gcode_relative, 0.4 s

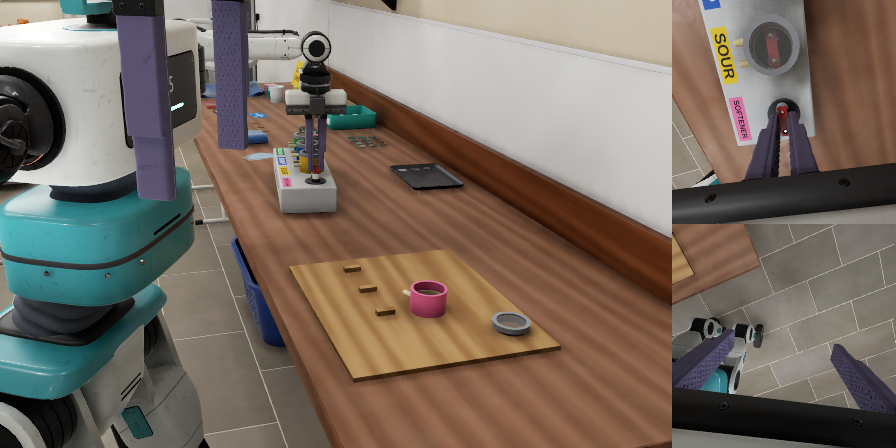R 357 -362 392, 0 0 -100, 0 -100 0, 128. L 185 627 101, 0 -1 -100, 93 36 0, 11. Base. Camera 574 -839 531, -21 91 -35, 97 23 1

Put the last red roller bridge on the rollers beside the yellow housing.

T2 G91 G1 X0.5 Y0.3 Z-6.9 A0.0 B0.0 C0.0 S6.4
